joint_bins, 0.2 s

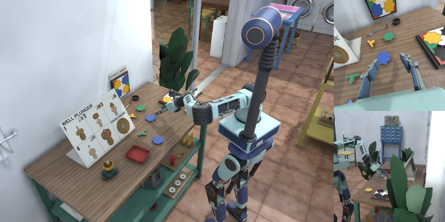R joints -93 83 -68 129 152 49 97, 525 258 83, 72 22 -66, 29 -96 -1, 72. Torso joints 441. Base. Camera -627 1073 1153, 64 -48 -61, -60 -80 0

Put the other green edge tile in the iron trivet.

108 116 135 124 124 99 137 134 128 128 128 128
